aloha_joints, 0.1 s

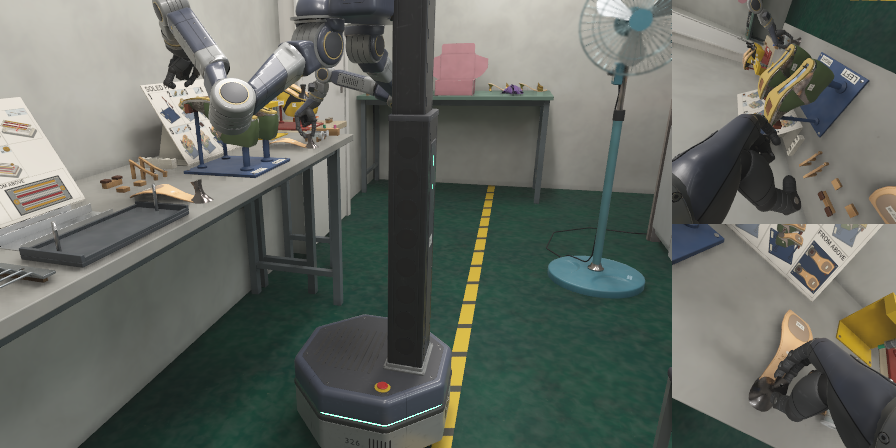R joints 103 54 -85 108 57 -78 -1, 372 -415 903, -18 0 -98, 98 0 -18, 16, tips 15 29 124, 24 60 125, 6 60 125, -10 40 60, -21 40 54. L joints 66 69 -49 103 97 -92 -68, 464 252 1122, 50 0 -87, 0 100 0, 30, tips 16 -16 107, 16 -78 108, 7 -44 74, -10 -40 66, -22 -39 59. Torso joints 599. Base. Camera -380 1421 1203, 31 -89 -32, -95 -32 -3
[1.148, 1.208, -0.849, 1.799, 1.694, -1.597, -1.179, 0.31, 0.016, -0.016, 0.107, 0.016, -0.078, 0.108, 0.007, -0.044, 0.074, -0.010, -0.040, 0.066, -0.022, -0.039, 0.059, 1.790, 0.951, -1.483, 1.880, 0.997, -1.354, -0.014, 0.16, 0.015, 0.029, 0.124, 0.024, 0.060, 0.125, 0.006, 0.060, 0.125, -0.010, 0.040, 0.060, -0.021, 0.040, 0.054, 0.599, 0.000, 0.000, 0.000]

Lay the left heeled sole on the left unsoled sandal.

[1.148, 1.207, -0.849, 1.799, 1.694, -1.597, -1.179, 0.31, 0.016, -0.016, 0.107, 0.016, -0.078, 0.108, 0.007, -0.044, 0.074, -0.010, -0.040, 0.066, -0.021, -0.039, 0.059, 1.787, 0.957, -1.473, 1.882, 1.005, -1.360, -0.012, 0.01, 0.016, 0.042, 0.121, 0.023, 0.054, 0.123, 0.006, 0.053, 0.122, -0.010, 0.041, 0.057, -0.021, 0.040, 0.052, 0.599, 0.000, 0.000, 0.000]
